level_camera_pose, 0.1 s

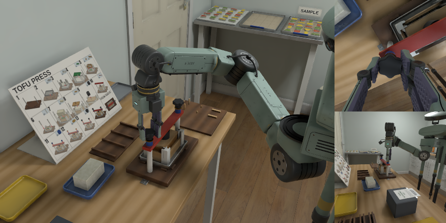R -48 622 850, 0 100 0, 82 0 57, 35. Base. Camera 802, 1 54 84, 100 -1 0
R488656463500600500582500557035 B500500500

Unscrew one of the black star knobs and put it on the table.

R488656463500600500546500589026
